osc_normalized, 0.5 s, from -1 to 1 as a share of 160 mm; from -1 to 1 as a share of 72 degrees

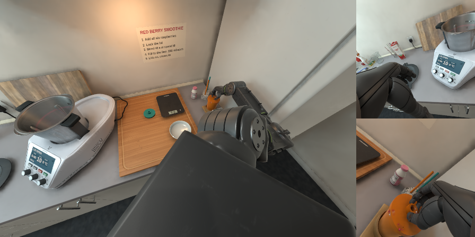R 207 -689 133, 11 -2 -99, 72 -68 9, 14, tips 13 28 103, 21 56 105, 5 54 105, -9 37 47, -18 35 42. L 575 361 352, -7 -23 -97, -99 15 4, 78, tips 12 6 105, 17 -85 105, 3 -85 105, -11 -85 102, -24 -85 87. Base. Head -57 54. Camera 92 -62 692, 32 -50 -81, -84 -55 0

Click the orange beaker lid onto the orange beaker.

[0.003, 0.001, -0.022, 0.000, 0.000, 0.000, 0.62, -0.019, -0.164, 0.071, 0.021, 0.104, 0.033, 0.001, 0.086, 0.036, 0.000, 0.000, 0.000, 0.000, 0.000, 0.000, 0.000, 0.000, 0.000, 0.000, 0.000, 0.000, -0.93, 0.000, 0.000, 0.000, 0.000, 0.000, 0.000, 0.000, 0.000, 0.000, 0.000, 0.000, 0.000, 0.000, 0.000, 0.000, 0.000, 0.000, 0.000, 0.000, 0.000]
